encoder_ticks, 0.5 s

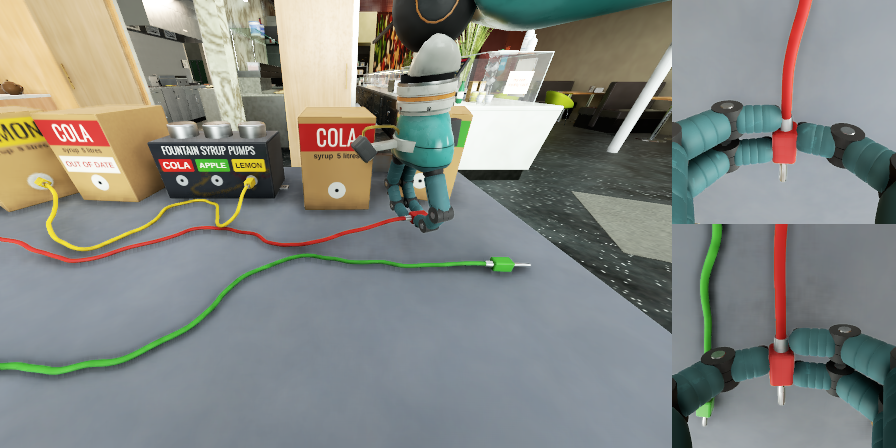R joints 97 49 -79 104 78 -86 63, 478 -113 784, 3 -11 -99, 97 24 0, 9, tips 0 -15 130, 12 11 130, -12 11 131. L joints 92 100 -97 87 99 -61 15, 444 576 792, 0 11 -99, -99 -13 -2, 7, tips 0 14 129, 12 -9 129, -12 -12 131. Torso joints 409. Base. Head 0 32. Camera 188 0 959, 85 0 -53, 0 -100 0
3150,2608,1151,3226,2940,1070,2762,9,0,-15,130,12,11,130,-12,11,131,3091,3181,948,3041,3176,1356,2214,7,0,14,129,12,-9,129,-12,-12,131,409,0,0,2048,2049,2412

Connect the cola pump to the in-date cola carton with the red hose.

3202,2561,1144,3202,2959,1085,2467,0,0,3,117,12,-5,121,-12,-5,121,3182,3138,946,3143,3134,1330,1986,0,0,-4,117,12,4,121,-12,6,120,408,0,0,2048,2049,2412
